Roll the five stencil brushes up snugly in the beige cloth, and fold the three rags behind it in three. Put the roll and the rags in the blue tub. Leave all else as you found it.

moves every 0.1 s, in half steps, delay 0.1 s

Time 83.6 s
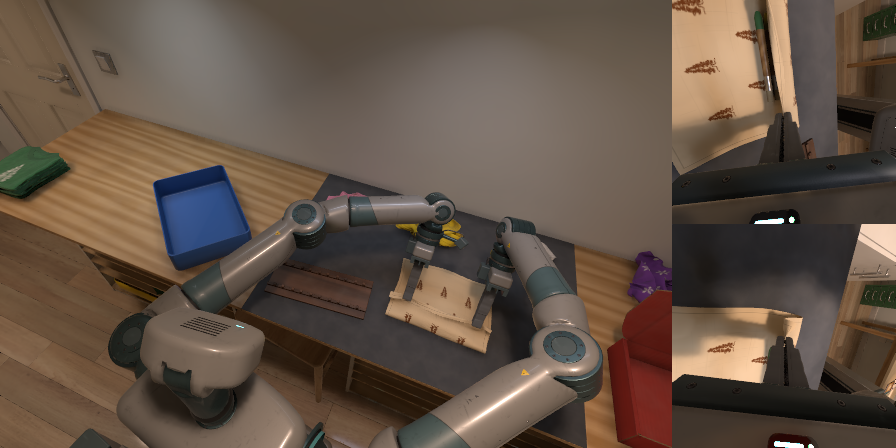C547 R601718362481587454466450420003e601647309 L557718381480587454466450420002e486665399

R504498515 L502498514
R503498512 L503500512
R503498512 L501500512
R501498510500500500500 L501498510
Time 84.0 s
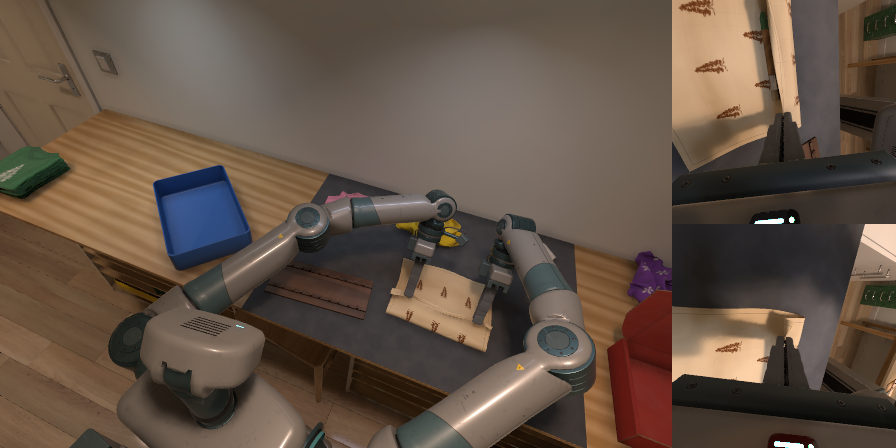C547 R602718364481587454466450420003e600648312 L559718384480587454466450420002e488665397

hold
hold
hold
hold
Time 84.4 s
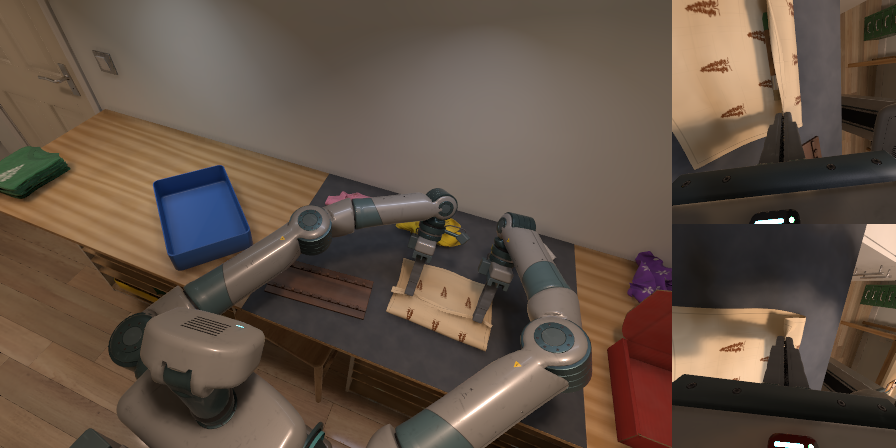C547 R602718366480587454466450420003e600648313 L559718385480587454466450420002e489666396

hold
hold
L494500497
hold
hold
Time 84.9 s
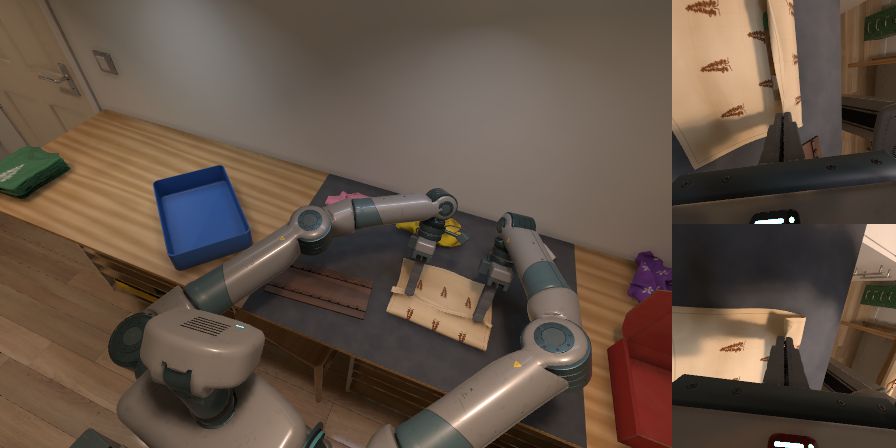C547 R602718366480587454466450420003e600648313 L559718385480587455466450420002e489666396

L494498499
hold
hold
L494498497
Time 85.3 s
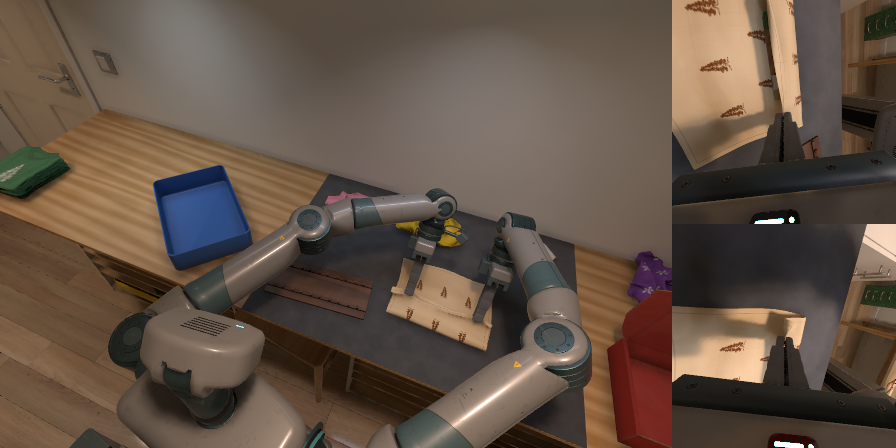C547 R602718366480587454466450420003e600648313 L559718385480587455466450420002e489666396

hold
R498500500 L496502500498500500500
R500504502498500500500 L496506502
R500510504 L498512504
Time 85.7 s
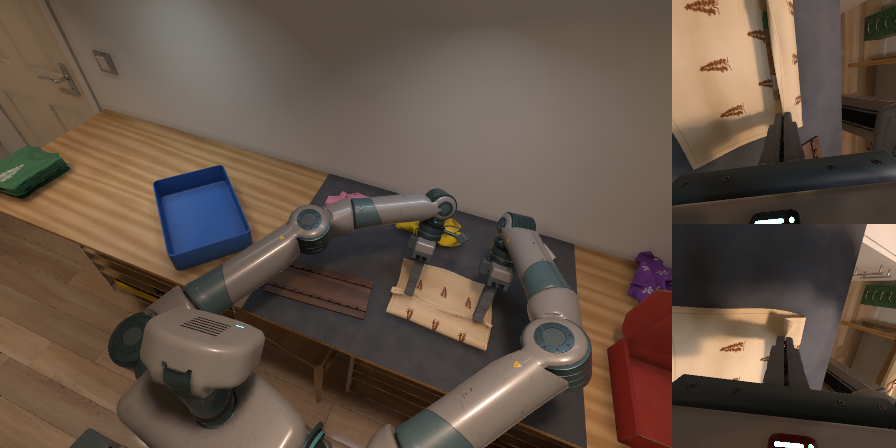C547 R602718366480587454466450420003e600648313 L559718385480587454466450420002e489666396

R499516506498500502500 L498516504498500500500
R500518504 L498518504
R500518504 L498518504498500502500
R500514502498500500500 L496516502
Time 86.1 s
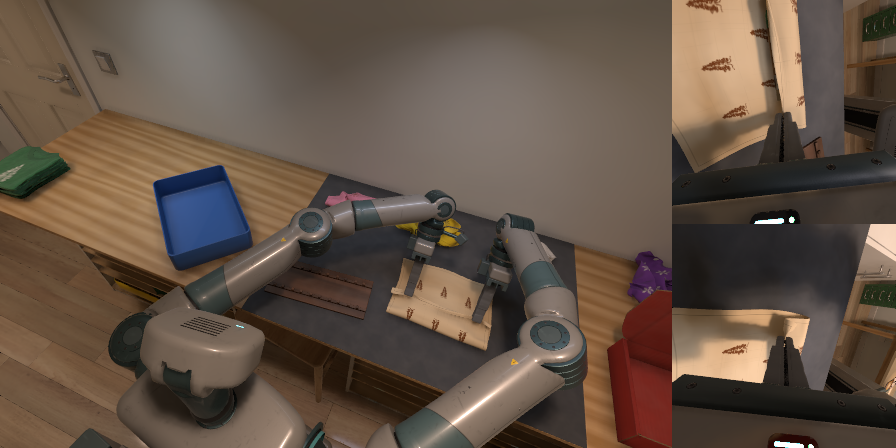C547 R603721367480586453466449421003e599650315 L559721386480586453466449421002e490668396

R498514500 L494514499
R496512498496500500500 L492512497498500502500
R496512498 L492512497
R496512498496500502500 L494512495
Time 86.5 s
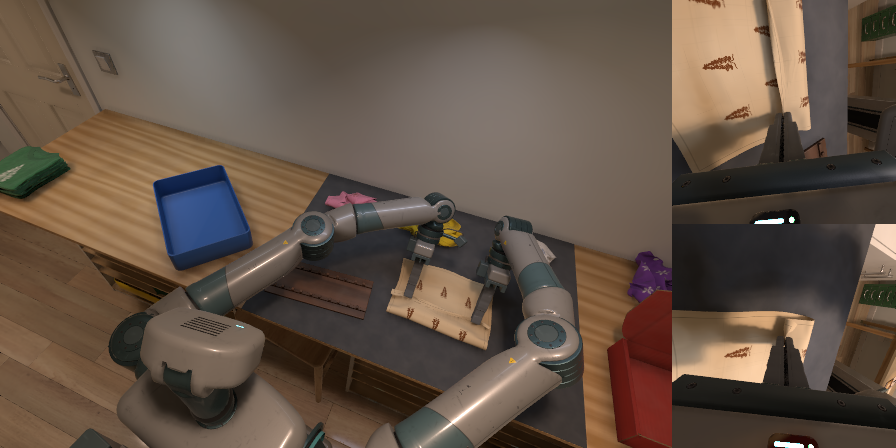C547 R603724367479585452466448422003e599652316 L559724386479585452467448421002e491670395

R496512496 L494512495498500500500
R496510496 L494510495496500500500
R496506496498500502500 L492508495
L494504497498500502500
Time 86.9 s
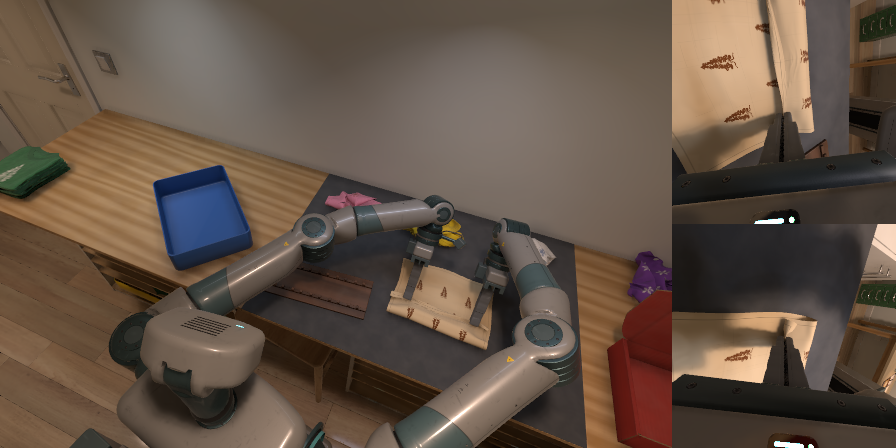C547 R603726367479584451467446422003e599654317 L559726386479585451467447422002e491672395

L494502497
L494500497
hold
hold
